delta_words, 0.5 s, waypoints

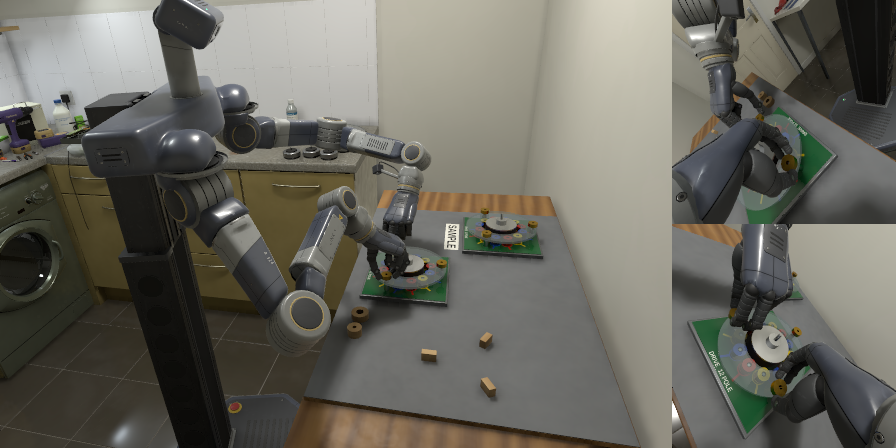R 83 630 960, 0 100 -1, 97 0 25, 23, tips 14 26 124, 24 63 125, 6 65 125, -10 43 56, -22 42 51. L 118 630 1103, 0 100 0, 49 0 87, 23, tips 16 -28 125, 24 -65 125, 6 -66 125, -10 -43 56, -22 -41 51. Base. Camera 707, -3 45 89, 100 6 0

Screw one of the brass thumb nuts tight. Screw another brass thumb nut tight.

R left 1 near 1 ccw 55 open 5t501499500i500504500m500503500r500498506l501497504 L left 1 up 1 ccw 48 open 3t500502499i500498500m500498500r500500501l501501500 B500500500
